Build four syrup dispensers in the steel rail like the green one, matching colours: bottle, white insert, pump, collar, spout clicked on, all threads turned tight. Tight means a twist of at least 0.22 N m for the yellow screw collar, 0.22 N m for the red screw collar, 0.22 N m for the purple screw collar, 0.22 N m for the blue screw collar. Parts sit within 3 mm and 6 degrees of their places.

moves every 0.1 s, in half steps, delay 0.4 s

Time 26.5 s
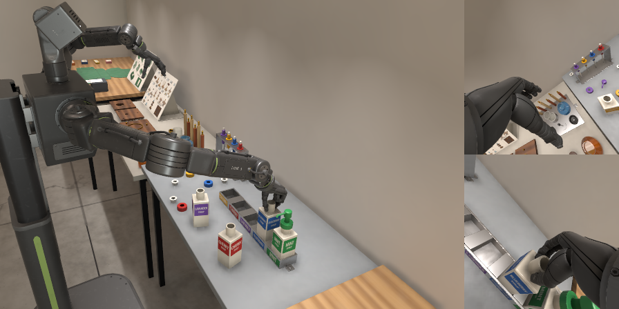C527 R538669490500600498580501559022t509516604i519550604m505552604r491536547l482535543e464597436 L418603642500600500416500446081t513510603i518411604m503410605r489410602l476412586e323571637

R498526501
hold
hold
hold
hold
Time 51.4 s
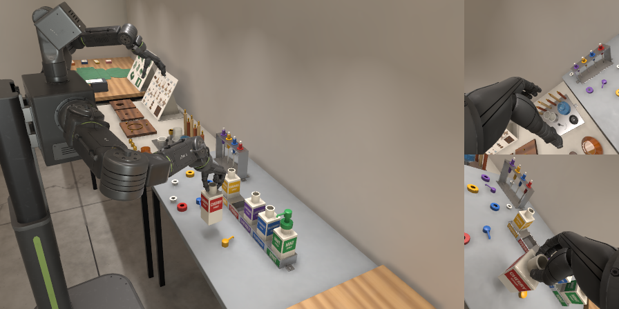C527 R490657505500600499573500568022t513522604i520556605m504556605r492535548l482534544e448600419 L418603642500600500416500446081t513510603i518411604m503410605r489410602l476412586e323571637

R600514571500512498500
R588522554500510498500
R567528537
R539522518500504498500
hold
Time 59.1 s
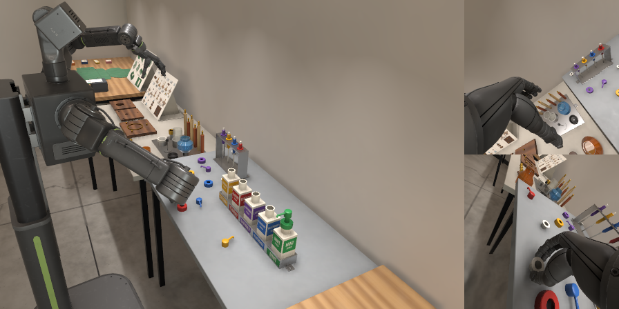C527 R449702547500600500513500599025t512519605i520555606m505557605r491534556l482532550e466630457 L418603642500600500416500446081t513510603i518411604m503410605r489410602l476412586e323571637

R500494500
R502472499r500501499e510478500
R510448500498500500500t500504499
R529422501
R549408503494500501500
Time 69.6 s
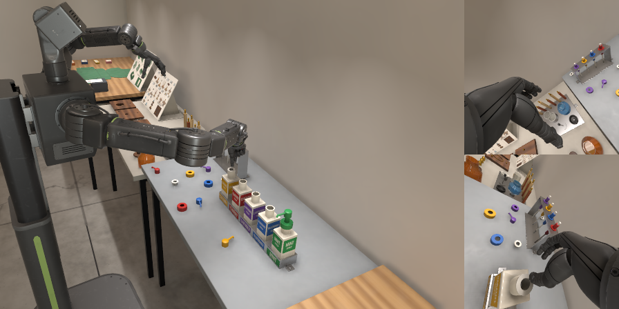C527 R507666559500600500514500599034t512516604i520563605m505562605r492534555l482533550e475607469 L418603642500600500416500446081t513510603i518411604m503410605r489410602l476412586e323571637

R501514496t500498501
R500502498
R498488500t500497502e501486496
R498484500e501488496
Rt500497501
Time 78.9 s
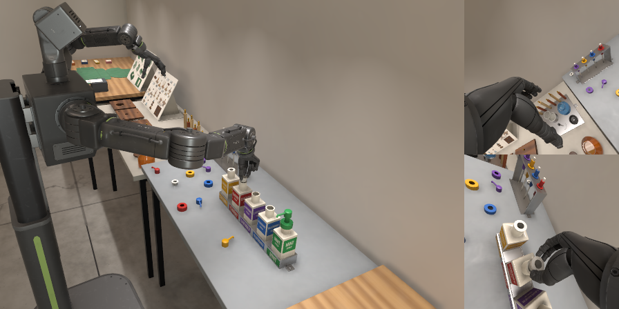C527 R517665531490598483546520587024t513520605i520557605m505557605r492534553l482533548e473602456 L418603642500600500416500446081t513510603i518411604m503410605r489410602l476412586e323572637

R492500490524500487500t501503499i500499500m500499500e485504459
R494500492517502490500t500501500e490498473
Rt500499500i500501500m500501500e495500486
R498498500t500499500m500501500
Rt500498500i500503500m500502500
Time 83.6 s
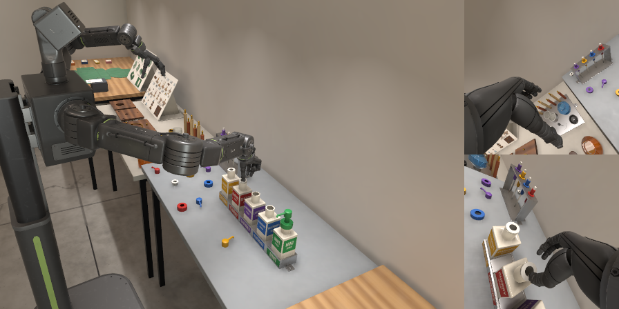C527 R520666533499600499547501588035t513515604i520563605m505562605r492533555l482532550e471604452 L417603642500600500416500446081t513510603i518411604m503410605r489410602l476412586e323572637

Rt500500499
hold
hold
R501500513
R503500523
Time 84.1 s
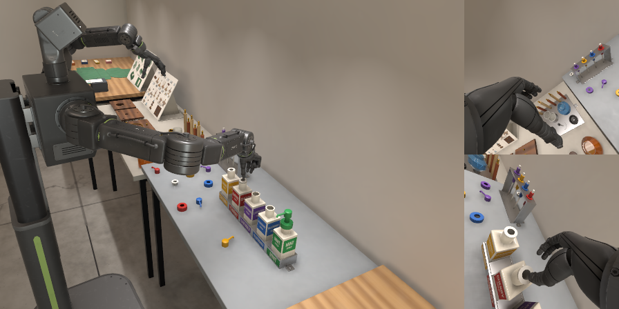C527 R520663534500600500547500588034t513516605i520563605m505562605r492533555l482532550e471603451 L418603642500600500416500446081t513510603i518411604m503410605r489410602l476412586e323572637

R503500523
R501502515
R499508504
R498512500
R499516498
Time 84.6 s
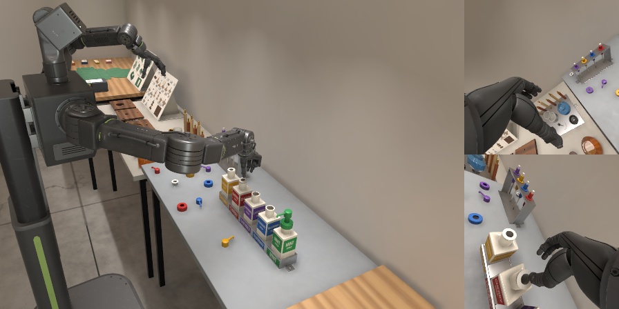C527 R521663537500600500547500588034t513516604i520563605m505562605r492533555l482532550e472603454 L418603642500600500416500446081t513510603i518411604m503410605r489410602l476412586e323572637

R499516498
R501520496
R501528494
R501530494t500501501
R501526496
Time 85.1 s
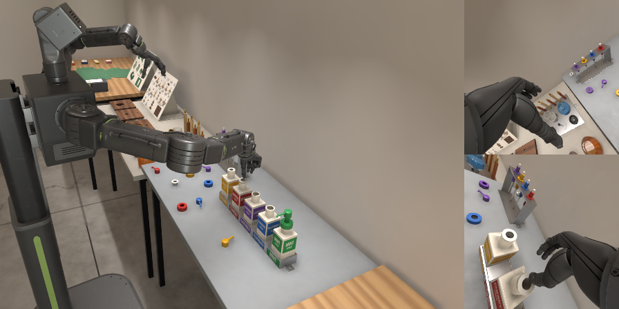C527 R521665537500600500547500588035t513516604i520563605m505562605r492533555l482532550e472604455 L418603642500600500416500446081t513510603i518411604m503410605r489410602l476412586e323572637

R501510496t500498502e500494500
R499498496t500497501e500490498
R499490498t501497501
R498482500t500496501
R496482499
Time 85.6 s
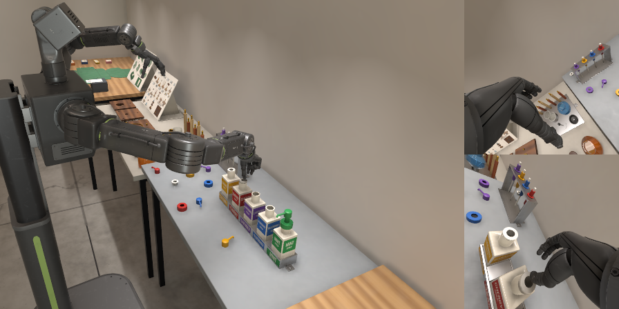C527 R521667537500600499547501588032t512518604i520563605m505562605r492533555l482532550e473605456 L417603642500600500416500446081t513510603i518411604m503410605r489410602l476412586e323571637

R494486499t500499500
Rt500501499
hold
hold
hold
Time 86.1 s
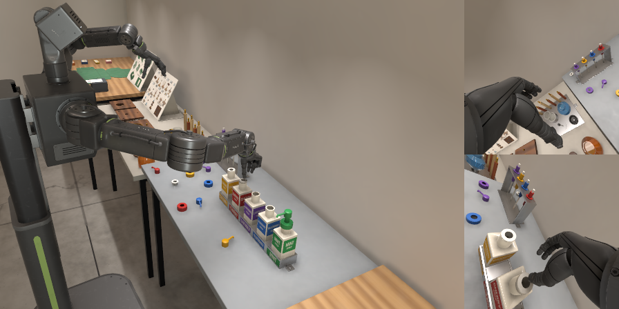C527 R521665537500600500547500588035t513515605i520563605m505562605r492533555l482532550e472603454 L418603642500600500416500446081t513510603i518411604m503410605r489410602l476412586e323572637

hold
R492498492
R487498485
R483498477
R483498477
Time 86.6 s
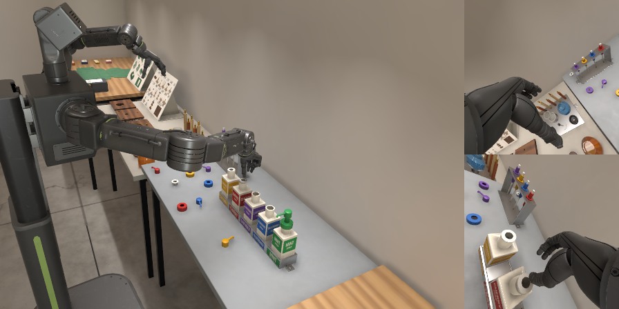C527 R521664537500600500547500588034t513516604i520563605m505562605r492533555l482532550e472603454 L418603642500600500416500446081t513510603i518411604m503410605r489410602l476412586e323572637

R488500483
R494504490
R497508497
R498510500
R499512498
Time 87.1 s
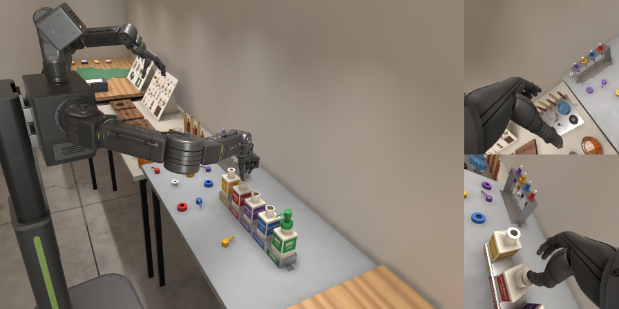C527 R518664534500600500547500588034t513516604i520563605m505562605r492533555l482532550e471602450 L418603642500600500416500446081t513510603i518411604m503410605r489410602l476412586e323572637

R497514495
R497518493
R498524491
R499526494t500498501
R501518496
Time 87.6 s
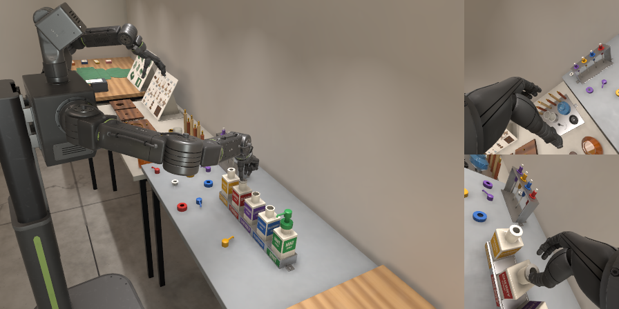C527 R518666533500600500547500588033t513517604i520563605m505562605r492533555l482532550e471603450 L418603642500600500416500446081t513510603i518411604m503410605r489410602l476412586e323572637

R500508498
R500500500
R501490502t500497501
R500484502t500498501
hold
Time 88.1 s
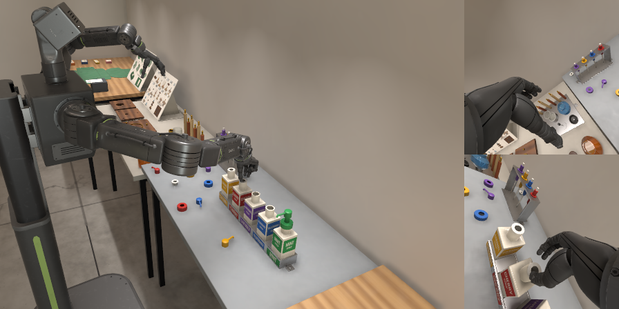C527 R517667533499600499547501588033t512517604i520563605m505562605r492533555l482532550e471604450 L417603642500600500416500446081t513510603i518411604m503410605r489410602l476412586e323572637

R496488499t500501500
hold
hold
hold
R498484500t500498500i500502500m500503500
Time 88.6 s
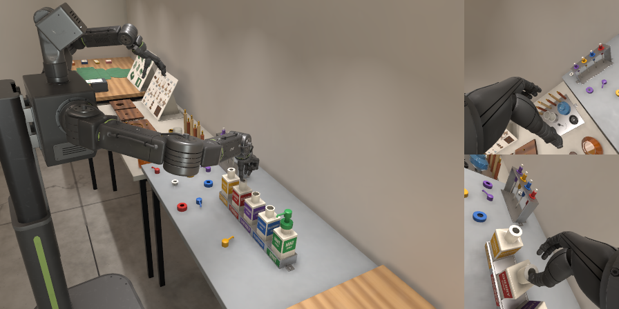C527 R518665533500600500547500588035t512515605i520563605m505562605r492533555l482532550e471603450 L418603642500600500416500446081t513510603i518411604m503410605r489410602l476412586e323572637

R498468500t500495500i500505500m500506500
R498456500
R499458498
R499470498
hold
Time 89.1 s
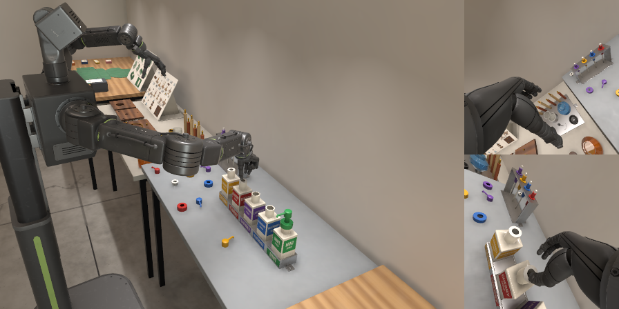C527 R518663533500600500547500588038t512514605i520564605m505565605r492533555l482532550e471602450 L418603642500600500416500446081t513510603i518411604m503410605r489410602l476412586e323572637

hold
hold
hold
B501501495
B502503486
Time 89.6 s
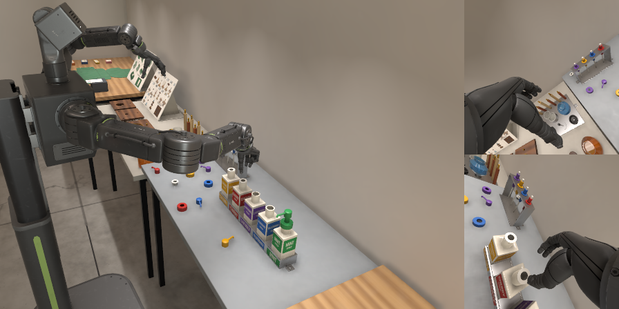C527 R518657533500600500547500588044t512511605i520568605m505568605r492533555l482532550e470601449 L418603642500600500416500446081t513510603i518411604m503410605r489410602l476412586e323572637

B503505475
B504507465
B505509456
B506511447
B507513439
B508515432
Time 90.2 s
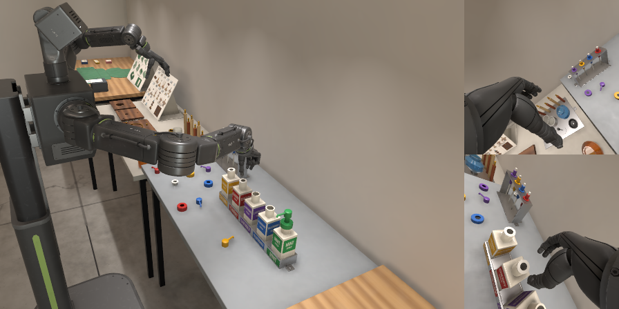C527 R519657525500600500553500585044t512511605i520568605m505568605r492533555l482532550e466601444 L426603640500600500412500452081t513510603i518411604m503410605r489410602l476412586e331572641

B509516427
B510516422
B511516418
B511517416
B511517415
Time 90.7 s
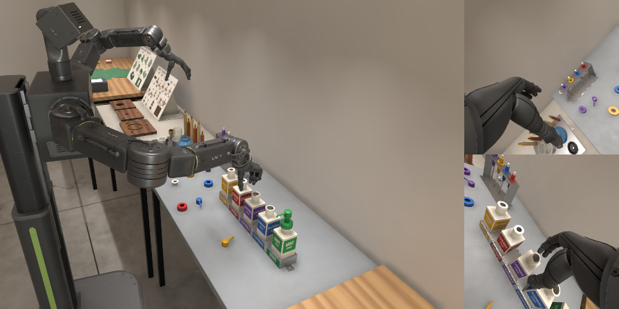C527 R517657497500600500570500571044t512511605i520568605m505568605r492533555l482532550e448601429 L452603630500600500404500472081t513510603i518411604m503410605r489410602l476412586e360572651

B510517415
B510517417
B510517421
B509516425
B508514431
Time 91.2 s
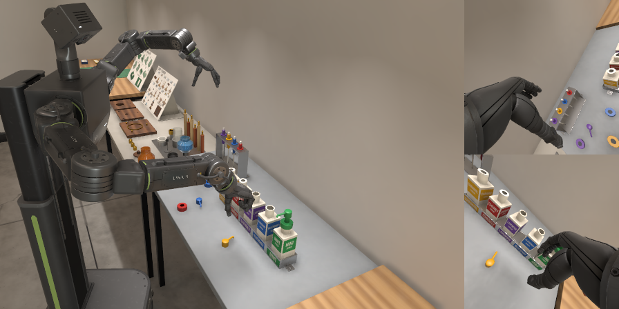C527 R506657460500600500588500547044t512511605i520568605m505568605r492533555l482532550e420601416 L483603606500600500400500502081t513510603i518411604m503410605r489410602l476412586e401572654

B508513437
B507511445
B506510454
B504508463
B503506473
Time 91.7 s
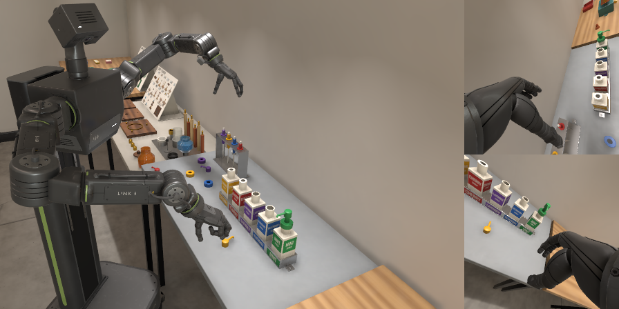C527 R487657432500600500597500523044t512511605i520568605m505568605r492533555l482532550e392601412 L503603580500600500404500528081t513510603i518411604m503410605r489410602l476412586e436572647

B502503483
hold
hold
hold
hold
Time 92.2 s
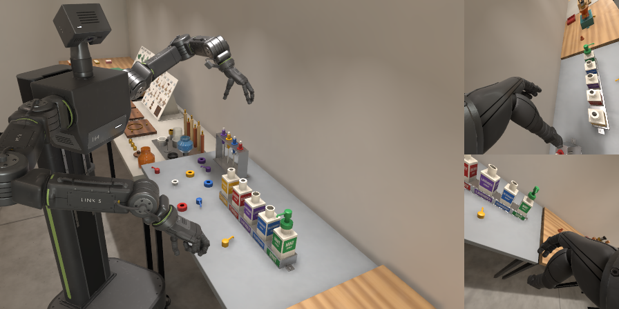C527 R476657421500600500599500510044t512511605i520568605m505568605r492533555l482532550e379601413 L510603565500600500408500540081t513510603i518411604m503410605r489410602l476412586e452572641

hold
Lr500502500
Li501500500m501500500r500521501l501508504
Li502500500r501546487l503534504
Lm502500500r502551465l506553487
Lr502536454l505545465
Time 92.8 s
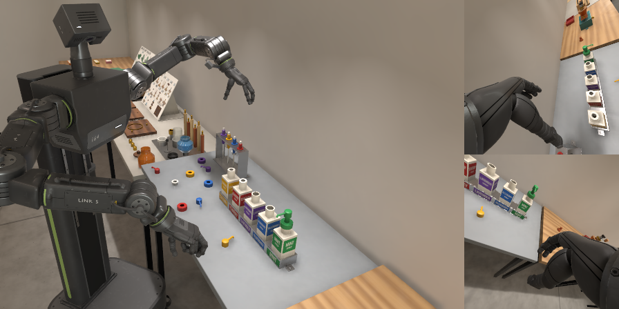C527 R476657421500600500599500510044t512511605i520568605m505568605r492533555l482532550e379601413 L510603565500600500408500540081t513510603i518411604m503410605r489410602l476412586e452572640

Ll503524462
Lr501502487l500503476
Lr500500498l500500491
L498496500r500500498
L497482497l501500498
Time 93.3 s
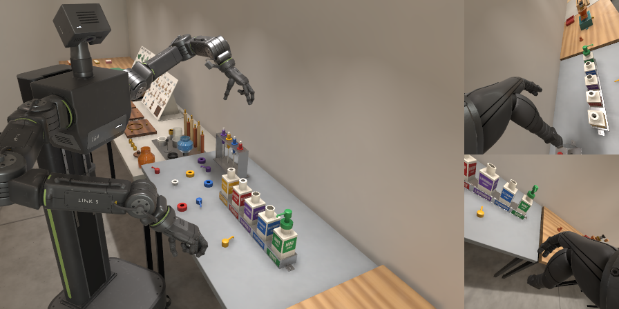C527 R476657421500600500599500510044t512511605i520568605m505568605r492533555l482532550e379601413 L510603565500600500408500540081t513510603i520411604m505410605r492467560l482468560e452572640

L492474490t500497501i500506501m500503500e509494490
L483490467t500491501i500512501m500509500
L472522444t500489501i500514501m500512500r500499499
L465554422t500488500i500512500m500512500
L461574413t500489500i500511500m500512500
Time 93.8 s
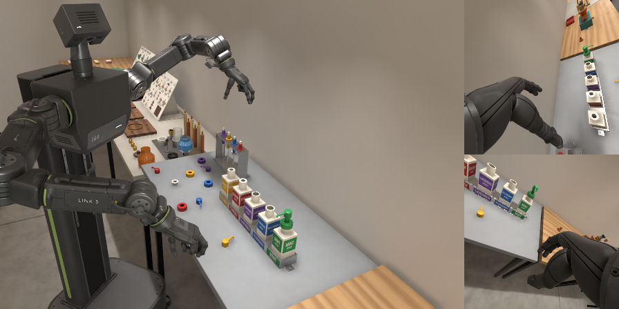C527 R476657421500600500599500510044t512511605i520568605m505568605r492533555l482532550e379601413 L510601564500600500408500540081t513510603i520412605m505411605r492467556l482467551e453571640

L460586410t500489500i500504500m500511500
L459590412t500493500i500504500m500505500e545478431
L460594417t500498500i500501500m500501500e549486423
L462598419t501487499i500508499m500505499r500500499l500500499e556508421
L465604424498500500500t500498500i500501500m500502500r500500501e559524417
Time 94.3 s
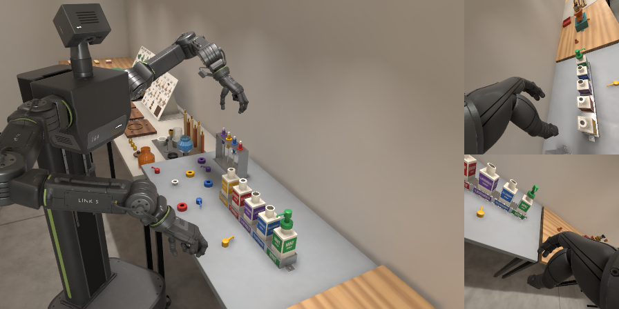C527 R476657421500600500599500510044t512511605i520568605m505568605r492533555l482532550e379601413 L503612549500600501408500540051t513493605i520431606m505429605r492466555l482467550e459567631

L468608429t500488499i500506500m500507499r500500499
L472612438t499504500i500497500m500499500r500500501
L474614446
L481608460e539550429
L487592478e530546454
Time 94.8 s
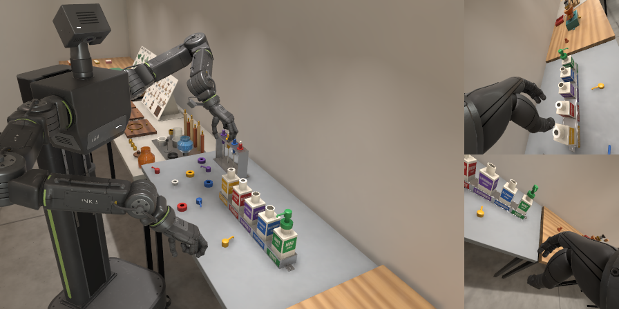C527 R476657421500600500599500510044t512511605i520568605m505568605r492533555l482532550e379601413 L496633531500600501408500540038t513484604i520435605m505434605r492466555l482467550e471568614

L496546509e510524494
L503498540498502500500e493518548
L510466578e472514600
L513458608500504500500e452520631
L517464625500504500500e436538649
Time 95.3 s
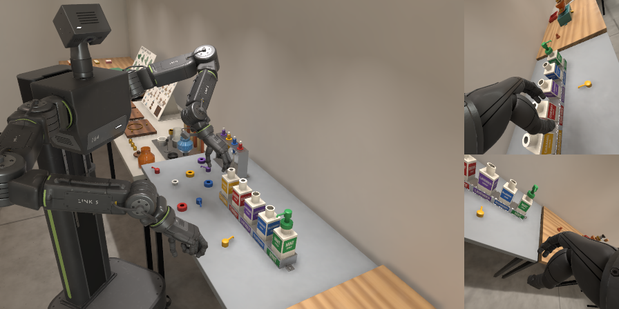C527 R476657421500600500599500510044t512511605i520568605m505568605r492533555l482532550e379601413 L492654523500600500408500540042t512488604i520433605m505433605r492466556l482467550e478577601

L518472632500504500500e420548647
L520478632500504500500e410566637
L519484634
L518488634502504500500
L518490634502504500500
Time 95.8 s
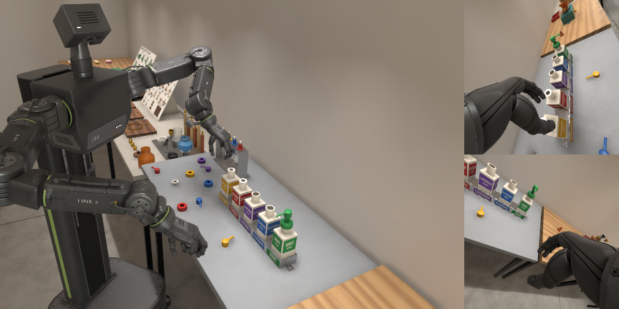C527 R476657421500600500599500510044t512511605i520568605m505568605r492533555l482532550e379601413 L495647544500600499409500542043t512488604i520433605m505433605r492466556l482467550e468583628

L518494632
L518498632500504500500
L518502634502504500500e399562544
L518506634502504499500
L518510632502504499500
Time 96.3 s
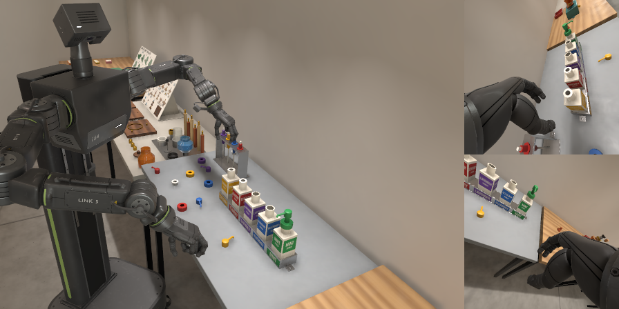C527 R476657421500600500599500510044t512511605i520568605m505568605r492533555l482532550e379601413 L500645573500600499410500545043t512488604i520433605m505433605r492466556l482467550e444597651

L518514630500504498500
L518518630502504500500e444532509
L516522629502504500500e458526504
L516528629502504500500e467522502
L517534627500504498500e475518500
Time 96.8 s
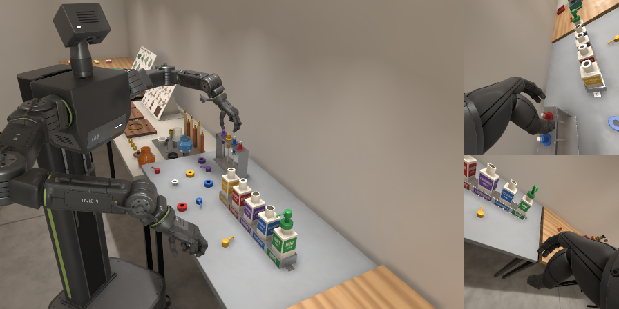C527 R476657421500600500599500510044t512511605i520568605m505568605r492533555l482532550e380601413 L504646601500600499412500547043t512488604i520433605m505433605r492466556l482467550e424609659

L518544623500504498500e488512499
L517552619502504499500e494510499
L514564612502504500500e507506497
L514574606502504500500e515508495
L513588593
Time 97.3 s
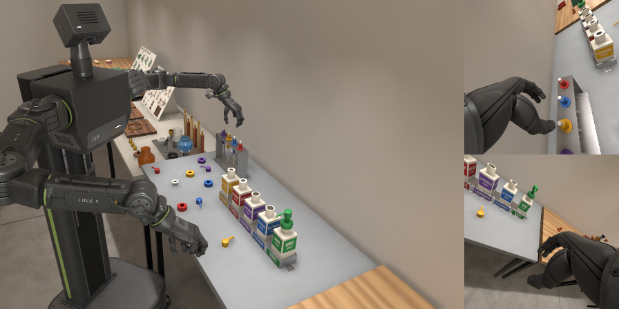C527 R476657421500600500599500510044t512511605i520568605m505568605r492533555l482532550e380601413 L508653629500600499413501550043t512488604i520433605m505433605r492466556l482467550e417614659

L510598578502502499500
L507602557502502499500
L504602536e543498492
L502590519500502498500e563444494
L500576510e578418492
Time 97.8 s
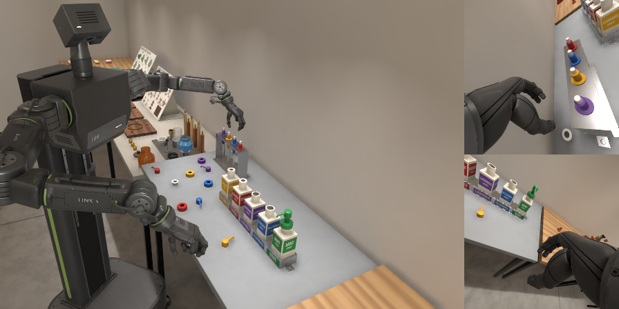C527 R476657421500600500599500510044t512511605i520568605m505568605r492533555l482532550e380601413 L511670651499600499415500552043t512488604i520433605m505433605r492466556l482467550e420615658

L499562506502498499500e581424486
L500542502
hold
L498504500500500500500
hold
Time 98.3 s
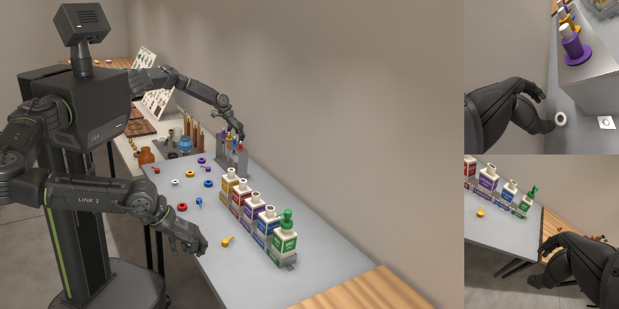C527 R476657421500600500599500510044t512511605i520568605m505568605r492533555l482532550e380601413 L512689656500600499415501553043t512488604i520433605m505433605r492466556l482467550e433606657

hold
L499496498
hold
hold
L496510499
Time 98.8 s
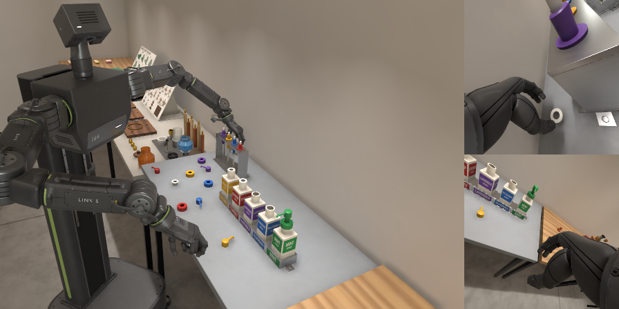C527 R476657421500600500599500510044t512511605i520568605m505568605r492533555l482532550e380601413 L512692656500600500415500553043t512488604i520433605m505433605r492466556l482467550e436604655

L494514499
hold
hold
L498498500
hold
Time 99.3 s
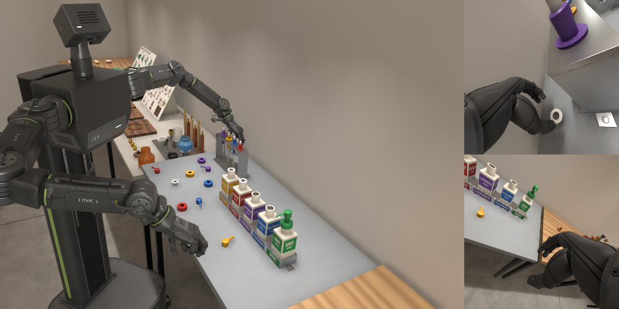C527 R476657421500600500599500510044t512511605i520568605m505568605r492533555l482532550e380601413 L512693656500600500415500553043t512488604i520433605m505433605r492466556l482467550e438604655

hold
hold
hold
L496496499
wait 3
R498500500
R498510500e502512500 L499508498e498510500
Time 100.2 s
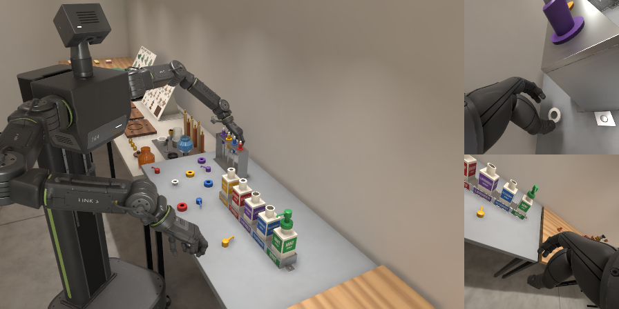C527 R476657421500600500599500510044t512511605i520568605m505568605r492533555l482532550e380601413 L512693656500600500415500553043t512488604i520433605m505433605r492466556l482467550e438604655

R498526500e502528500 L499524498e498526500
R496540499e502542500 L498540500e498542500
R498544500e502546500 L498544500e500546500
R498536500e502538500 L498534500e500538500
L498518500
hold
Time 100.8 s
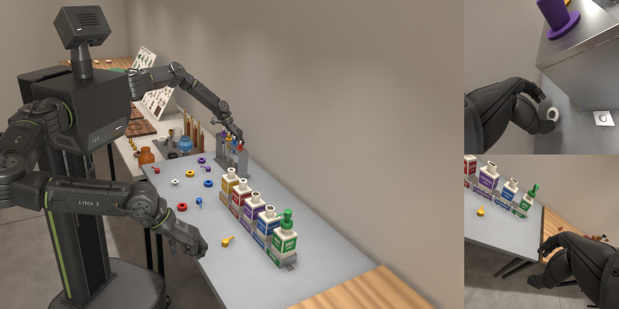C527 R476661421500600500599500510044t512511605i520568605m505568605r492533555l482532550e380604413 L512697656500600500415500553043t512488604i520433605m505433605r492466556l482467550e437607655

hold
hold
L498500501t500498500i500501500m500501500
Lt500495500i500505500m500504500
hold
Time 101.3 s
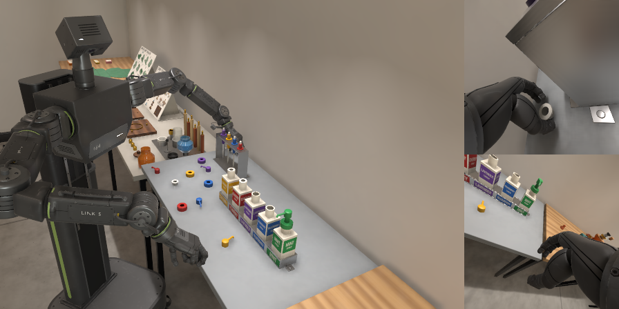C527 R476666421500600500599500510044t512511605i520568605m505568605r492533555l482532550e380609413 L512701656500600500415500553043t512488604i520433605m505433605r492466556l482467550e437612655

Lt500496500i500505500m500504500
Lt500496500i500504500m500504500
Li500504500m500504500
Lt500497500i500504500m500504500
Lt500496500i500504500m500504500
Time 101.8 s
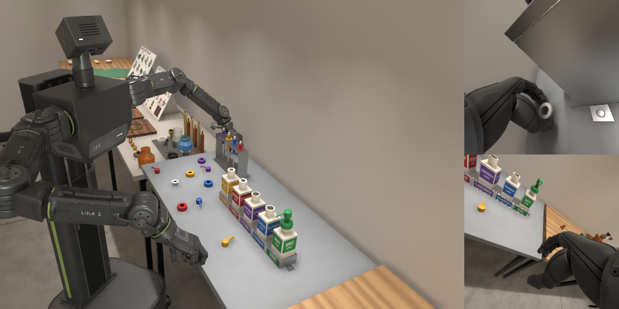C527 R476666421500600500599500510044t512511605i520568605m505568605r492533555l482532550e380609413 L512702656500600500415500553034t512483604i520437605m505436605r492466556l482467550e438612655

Li500504500m500504500
Lt500501500i500504500m500504500
Lt500499500i501500500m500500501
Lt500496499m500500499r500500499
Lt501494499i500500499r500500498l500500499
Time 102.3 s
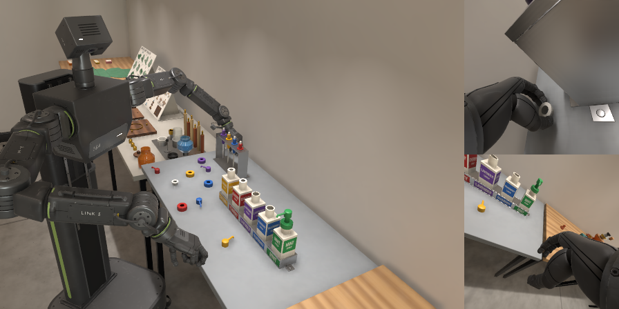C527 R476666421500600500599500510044t512511605i520568605m505568605r492533555l482532550e380609413 L512702656500600500415500553025t512480605i520443605m505442605r492466556l482467550e438612655

L496494499m500501499l500500498
L497470497t500497500i499502500m500502500r500500498
L497436495
L499402487
L499378479502500500500
L500370465
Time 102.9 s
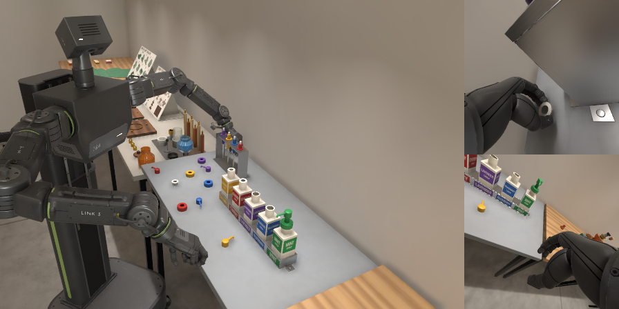C527 R476666421500600500599500510044t512511605i520568605m505568605r492533555l482532550e380609413 L512701656500600500415500553025t513479604i520443605m505441605r492466554l482467548e437612655

L504370450503500503500
L506382430
L508392414501500502500
L510406399501500502500
L510418389501500504500
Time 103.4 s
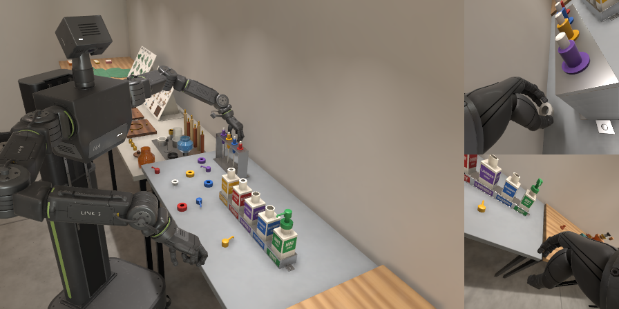C527 R476666421500600500599500510044t512511605i520568605m505568605r492533555l482532550e380609413 L512680652500600500415500553025t513480605i520443605m505442605r492466553l482467548e424609660

L510432379501500504500
L511444375501500504500
L513454369501500504500
L513464367501500504500
L512472365501500504500
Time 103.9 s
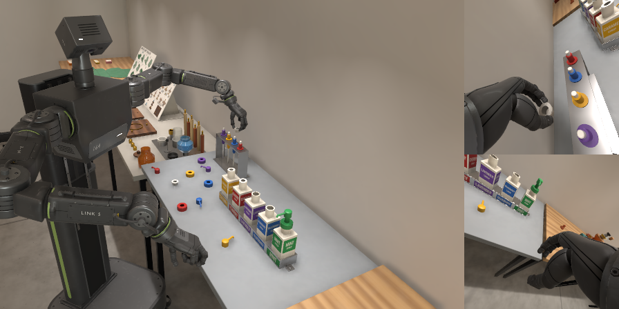C527 R476666421500600500599500510044t512511605i520568605m505568605r492533555l482532550e380609413 L514659632497600502415497553025t513480605i520443605m505442605r492466553l482467548e425606659

L512478363501500504500
L512484363503500503500
L512490363503500503500
L512496363503502503500
Re502500499 L512502363501502504500e593500430
